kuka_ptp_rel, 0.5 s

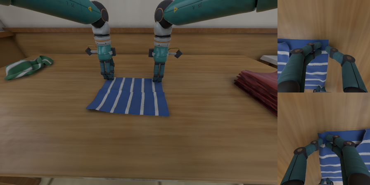R joints 81 21 -75 44 -97 77 43, 583 -86 818, 1 0 -100, -100 8 -1, 5, tips 0 -10 146, 12 13 147, -12 11 147. L joints 83 22 -81 34 -88 75 22, 606 139 817, -1 -1 -100, 100 -10 0, 9, tips 0 13 145, 12 -14 146, -12 -13 146. Torso joints 488. Base. Head 0 40. Camera 193 0 1055, 77 0 -64, 0 -100 0

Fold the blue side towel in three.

R: PTP_REL {A1 -0.11, A2 -0.30, A3 -0.04, A4 -0.58, A5 -0.02, A6 -0.20, A7 -0.30}
R: GRIP(0.0)
R: SET_thumb({thumb_x 0.0, thumb_y 2.5, thumb_z -0.5})
R: SET_index({index_x 0.0, index_y -6.8, index_z -0.2})
R: SET_middle({middle_x 0.0, middle_y -6.6, middle_z -0.1})
L: PTP_REL {A1 0.00, A2 -0.37, A3 0.03, A4 -0.70, A5 0.04, A6 -0.02, A7 -0.35}
L: GRIP(0.0)
L: SET_thumb({thumb_x 0.0, thumb_y -6.7, thumb_z 0.4})
L: SET_index({index_x 0.0, index_y 5.6, index_z 0.5})
L: SET_middle({middle_x 0.0, middle_y 6.0, middle_z 0.1})
